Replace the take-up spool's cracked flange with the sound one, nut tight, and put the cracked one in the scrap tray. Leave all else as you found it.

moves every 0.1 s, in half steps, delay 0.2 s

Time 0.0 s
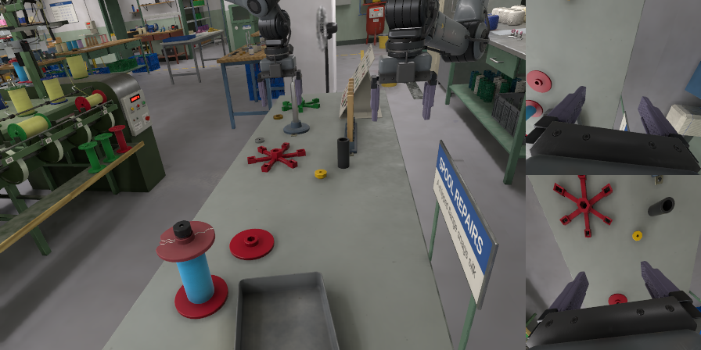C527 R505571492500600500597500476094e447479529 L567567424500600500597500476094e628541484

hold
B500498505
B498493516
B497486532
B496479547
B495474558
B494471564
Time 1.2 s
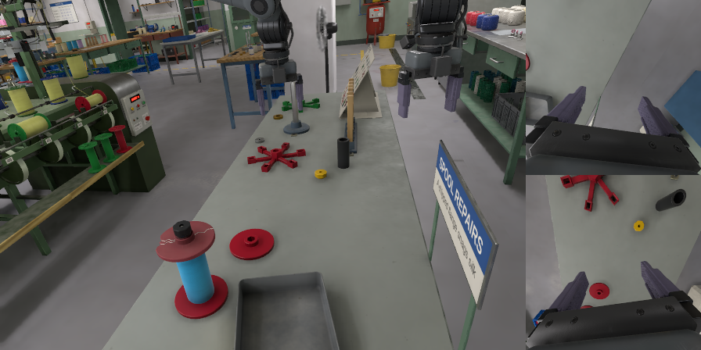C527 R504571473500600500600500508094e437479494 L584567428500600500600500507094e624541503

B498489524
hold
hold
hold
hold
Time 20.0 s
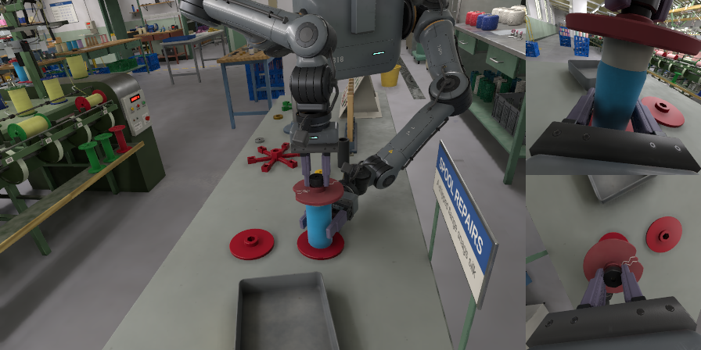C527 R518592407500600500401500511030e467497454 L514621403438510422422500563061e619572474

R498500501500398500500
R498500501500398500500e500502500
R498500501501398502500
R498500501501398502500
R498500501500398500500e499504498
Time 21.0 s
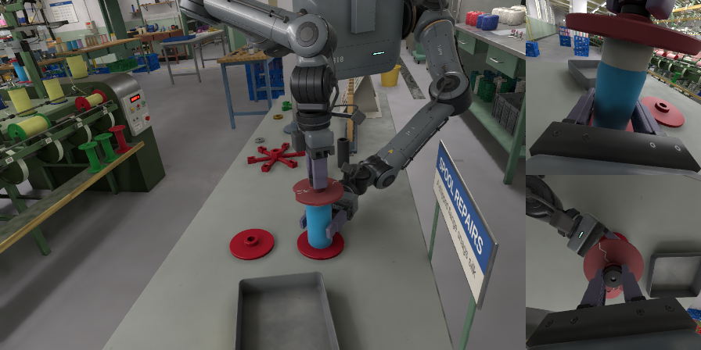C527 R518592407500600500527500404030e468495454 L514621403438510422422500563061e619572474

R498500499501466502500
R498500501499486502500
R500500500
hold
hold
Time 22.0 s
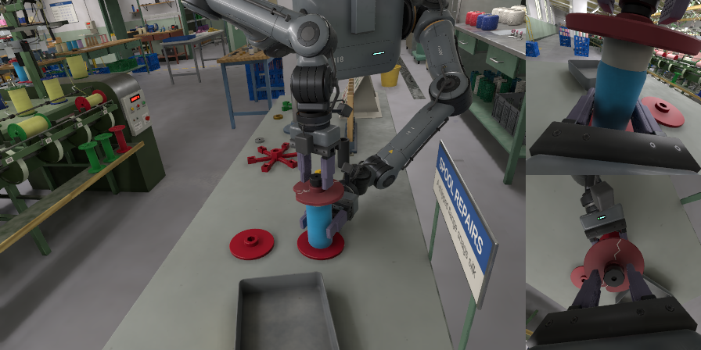C527 R518592407499600500569500428047e469493455 L514621403438510422422500563061e619572474

R500500500500602500500
R500500500500602500500
R500500500500602500500
R500500500500602500500e499512496
R500500500500602500500
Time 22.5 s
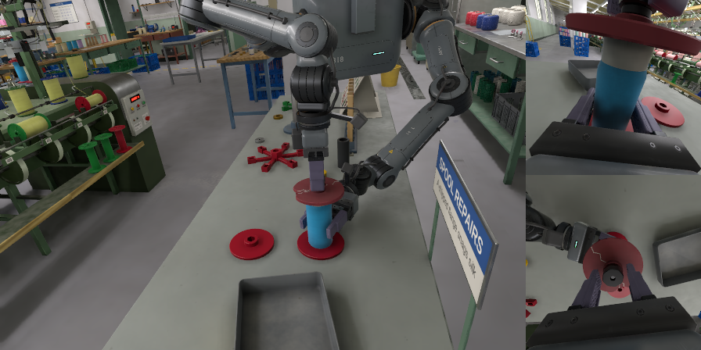C527 R518592407500600500480500402047e466498454 L515621403438510422422500563061e619572474

R500500500500602500500
R500500500500602500500
R502500499500602500500e496502501
R500500500500602500500e502490501
R500500500500602500500
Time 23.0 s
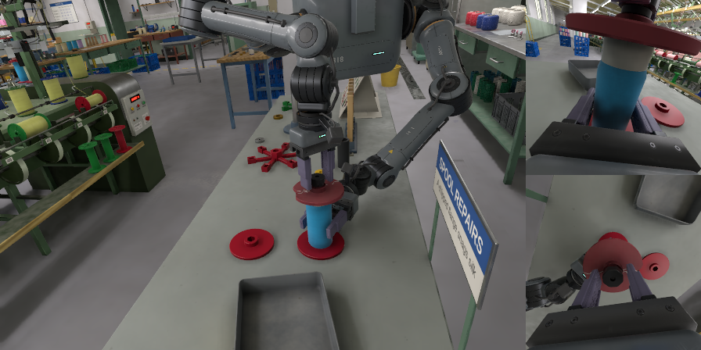C527 R518592407500600500407500462047e465503453 L515621403438510422422500563061e619572474

R500500500500602500500e498508499
R500500500500602500500e502494501
R499500498500602500500
R500500500500602500500e498502501
R499500502500602500500e504492501
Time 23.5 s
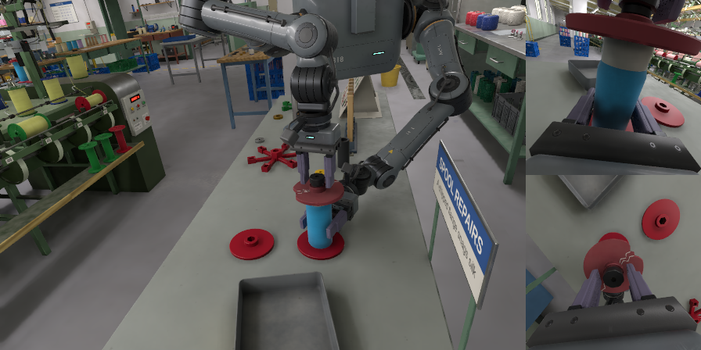C527 R518592407500600500417500556047e465502453 L514621403438510422422500563061e619572474

R500498500501602502500
R500500500500602500500e501506498
R500502500500602500500e502498499
R498500501500602500500e504496499
R500500500500602500500
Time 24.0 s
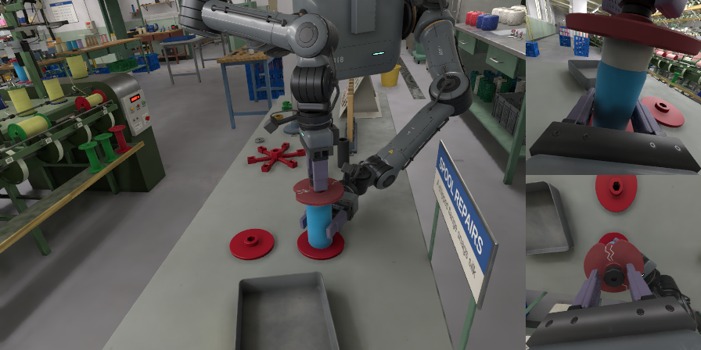C527 R518592407500600500500500600047e465502453 L514621403438510422422500563061e619572474

R500500500500602500500e501506498
R500500500500604500500e504492501
R502498499500604500500
R500500500500602500500e498508499
R500500500500596500460
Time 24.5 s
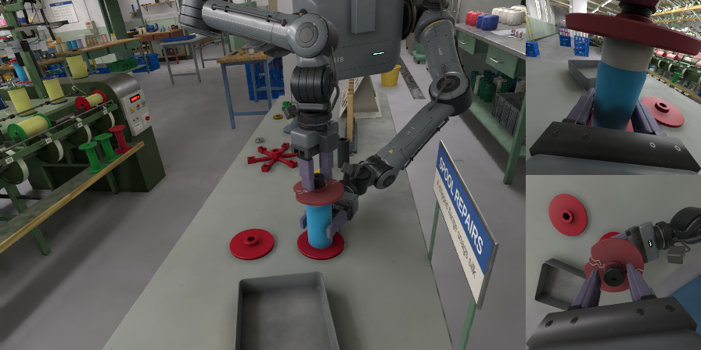C527 R518592407500600500583500556047e465502453 L514621403438510422422500563061e619572474

R500500500500566500460
R500502500500534500460
R500500500
R498498501500502500460
R500500500500500500470
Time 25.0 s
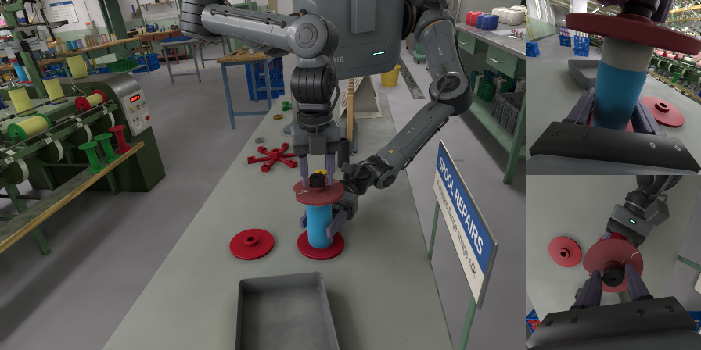C527 R518592407500600500600500497036e465504453 L514621403438510422422500563061e619572474

hold
hold
hold
R500500500500456500500e502490501
R500500500500414500500
R500498500500400500500
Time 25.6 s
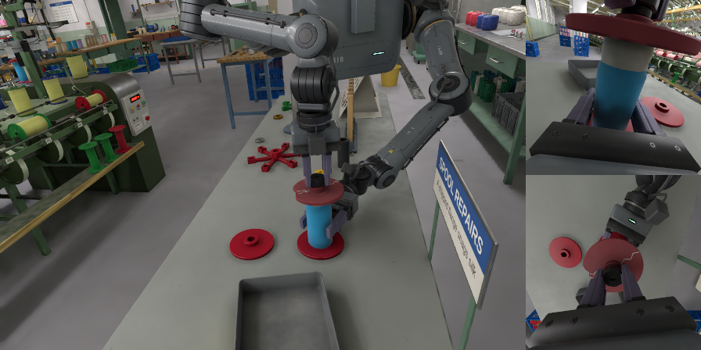C527 R518592407500600500600500501030e464504453 L514621403438510422422500563061e619572474

R499498498500398500500e507482502
R499500498500398500500
R500500500500398500500
R498500501500398500500e507482504
R498500499500398500500
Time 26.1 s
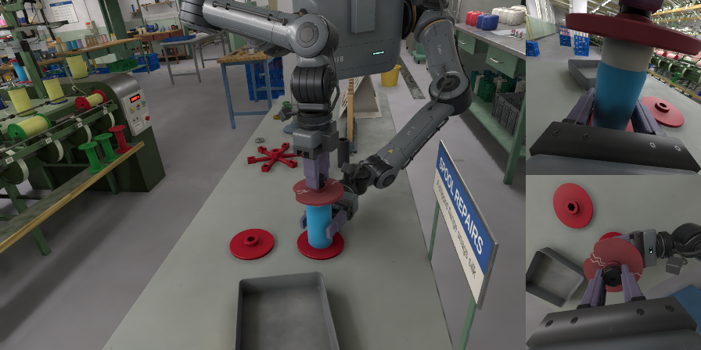C527 R518592407500600500557500582030e466500453 L514621403438510422422500563061e619572474

R498500499500398500500
R499500498500398500500e509482501
R499500498498398501500e502492501
R499500498498398501500
R498500499498398501500
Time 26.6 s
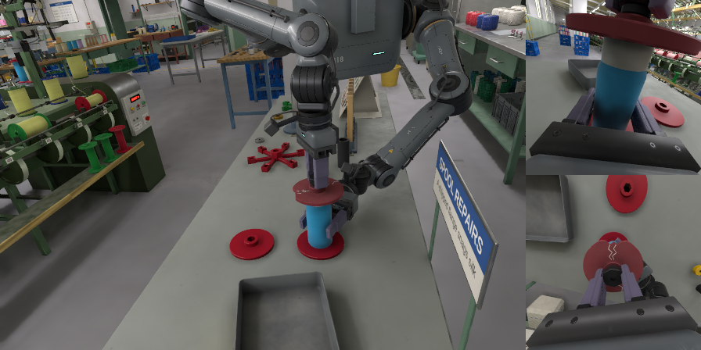C527 R518592407500600500463500593030e468496454 L514621403438511422422500563061e619572474

R498500499498398501500e498506499
R499500498498398501500
R499500498498398501500e498502501
R499500496498398501500e498502501
R499500496500398500500
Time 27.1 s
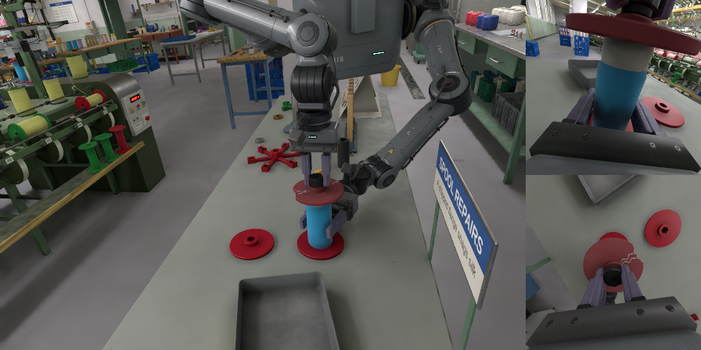C527 R518592407500600500402500522030e467496454 L514621403438510422422500563061e619572474

R501500498498398501500e498506499
R501500498498398501500
R499500498500398500500 L501500502500500500500
R501500498500398500500e498506499
R502500499498398501500
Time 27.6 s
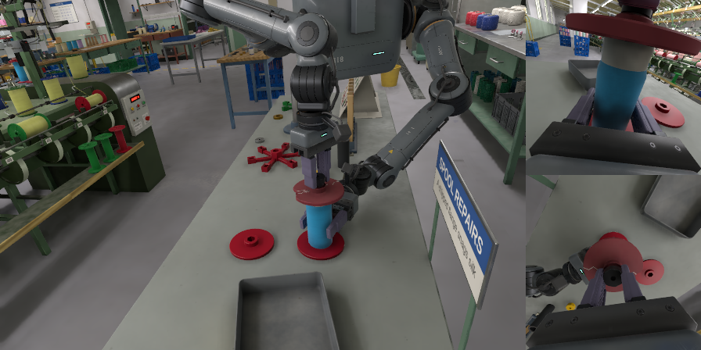C527 R518592407500600500427500431030e467496454 L514621402438510422422500562061e619572474

R500500500499398498500
R499500498499398498500e498502501
R502500499500398500500
R502500499500398500500
R500500500499404498517
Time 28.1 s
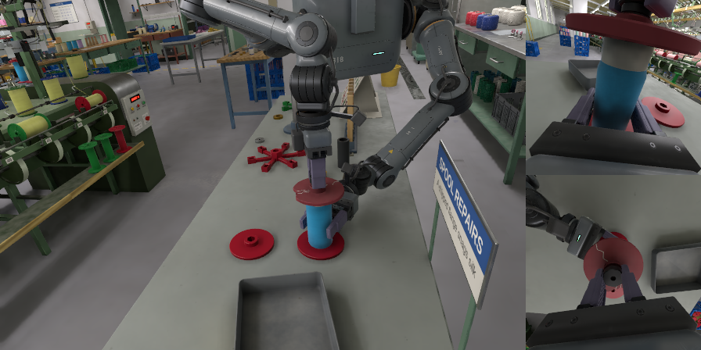C527 R518592407500600500516500401030e467496454 L515621402438510422422500562061e619572474

R500500500499432498500
R500500500500466500500
R502500499500488500500
R500500500 L500500500
hold
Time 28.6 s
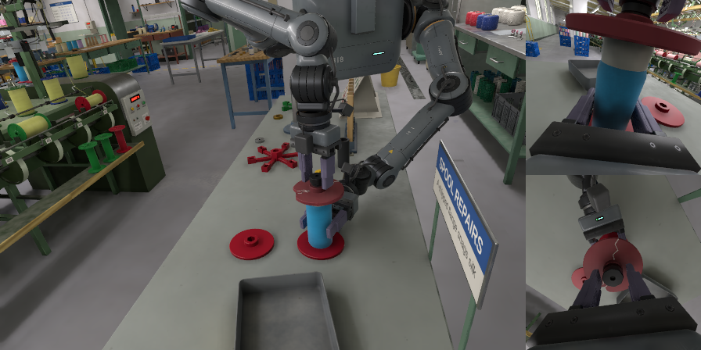C527 R518592406500600500570500429047e468494454 L515621403438510422422500563061e619572474

R500500500500500500500
hold
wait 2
R500500500500544500500
R500500500500588500500
R498500501500602500500
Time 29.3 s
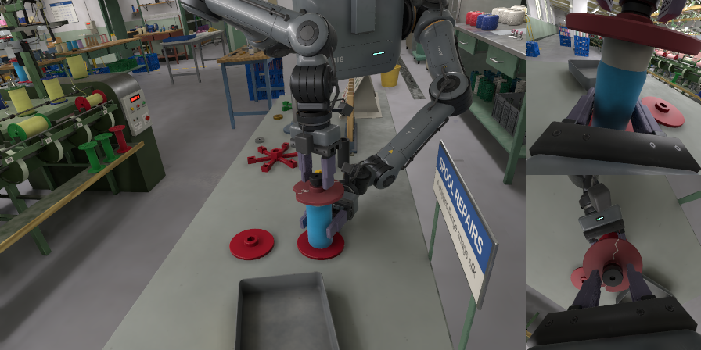C527 R518592406501600500568500426047e468494454 L515621403438510422422500562061e619572474

R498500501500602500500e493514498
R500500500500602500500
R500500500500602500500
R500500500500602500500
R500500500500602500500e498508499
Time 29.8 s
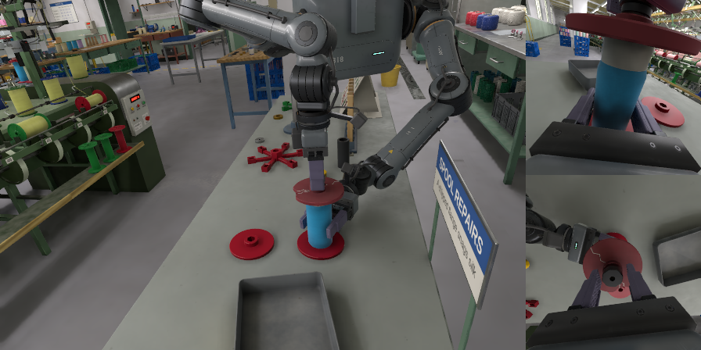C527 R518592406501600500478500402047e466498454 L515621403438510422422500563061e619572474

R500500500500602500500
R500500500500602500500
R500500500500604500500e502500499
R500500500500604500500
R500498500500602500500e501504498
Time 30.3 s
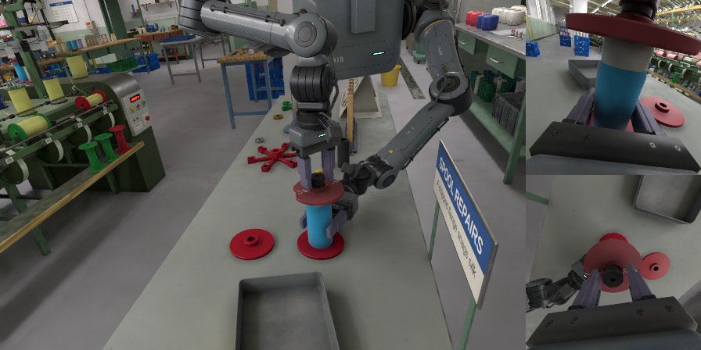C527 R518592407500600500407500464047e465502453 L515621403438510422422500562061e619572474

R498500501500602500500e504496499
R500500500500602500500e504490501
R500500500500602500500
R500500500500602500500e502500499
R500500500500602500500e506496498
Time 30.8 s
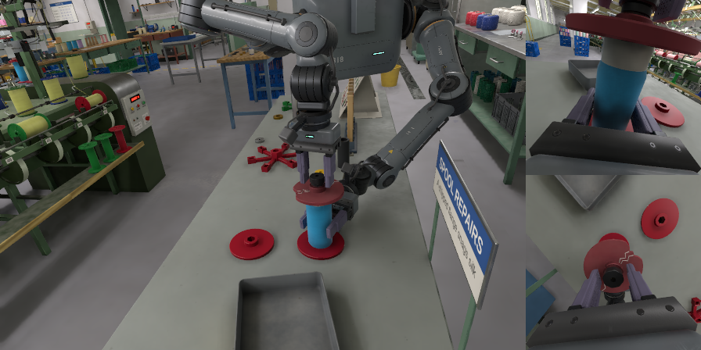C527 R518592407500600500418500557047e465501453 L515621403438510422422500562061e619572474

R500500500500602500500
R500500500500602500500e498506499
R498502501500602500500e502492501
R502498499500602500500
R500500500500602500500e498508499
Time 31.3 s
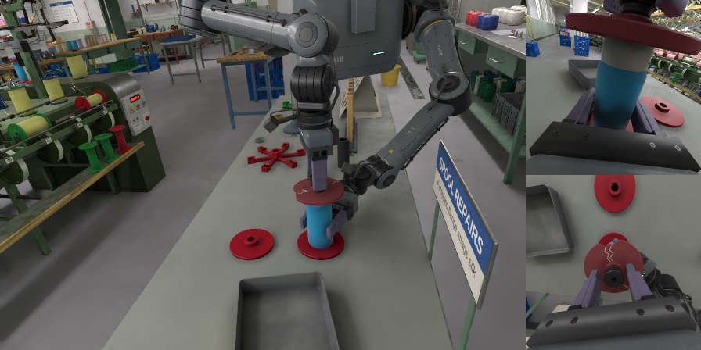C527 R518592407500600500502500600047e465502453 L515621403438510422422500563061e619572474

R500500500500602500500e501494502
R500500500500602500500
R500500500500602500500e494504502
R500500500499602498500
R500500500500596500460e496504501
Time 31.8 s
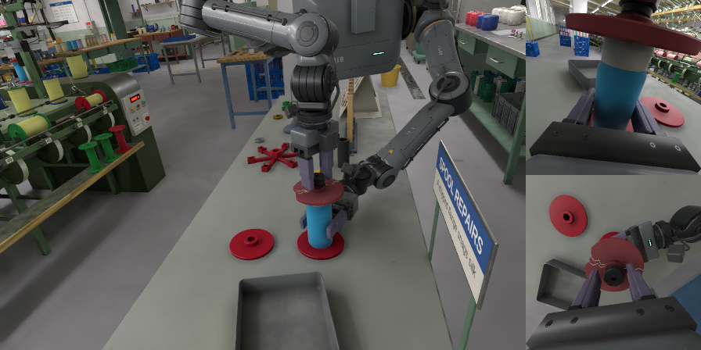C527 R518592406500600500584500554047e465502453 L515621403438510422422500563061e619572474

R500500500500568500460
R500500500500534500460
R500500500500512500500
R500500500500502500466
hold
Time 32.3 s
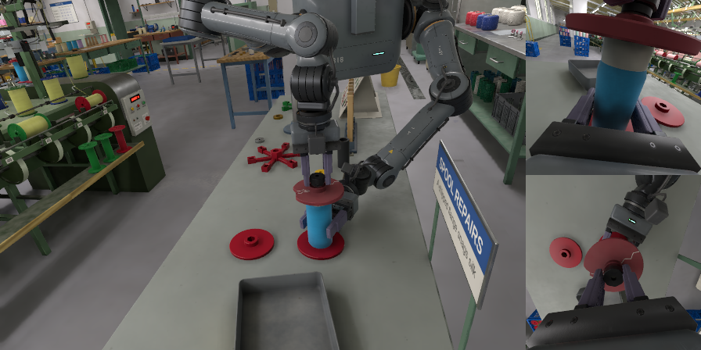C527 R518592407500600500600500495030e465503453 L514621403438510422422500563061e619572474

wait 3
R500500500500458500500e502490501
R500500500500414500500
R500500500500398500500
R498500501500396500500e507484502
R498500501500398500500
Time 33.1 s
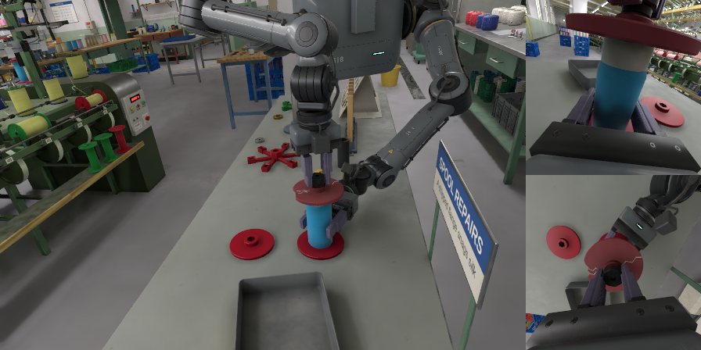C527 R518592407500600500596500526030e465502453 L514621403438510422422500562061e619572474

R498500501500398500500e506480505
R498500501500396500500
R498500499500398500500
R498500501500398500500
R498500501500398500500e502498499
